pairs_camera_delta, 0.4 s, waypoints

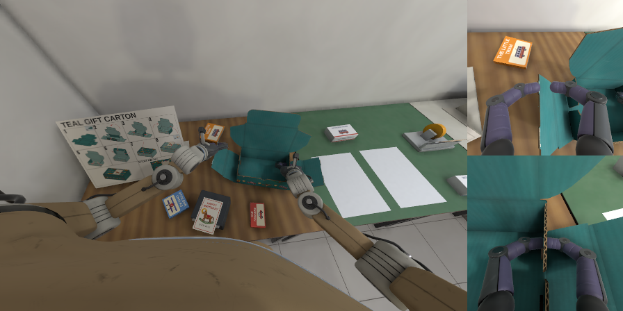R 257 42 752, 14 -26 95, 99 14 -10, 0, tips 0 -8 128, 0 6 130. L -71 -50 681, 30 -27 92, 95 0 -31, 14, tips 0 15 130, 0 -15 130. Base. Head 14 55. Camera 658, 0 -57 -82

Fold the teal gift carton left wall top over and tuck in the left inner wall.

R: position x=+0 y=+5 z=+6 rotation rx=+1.6 ry=+0.3 rz=-0.2 thumb thumb_x=+0 thumb_y=+12 thumb_z=-8 index index_x=+0 index_y=-22 index_z=-16 | L: position x=-60 y=+9 z=+59 rotation rx=+0.1 ry=+2.4 rz=-9.5 grip=-9 thumb thumb_x=+0 thumb_y=-5 thumb_z=-1 index index_x=+0 index_y=+6 index_z=-1 | base forward=+0 left=+0 turn_left=+0.0
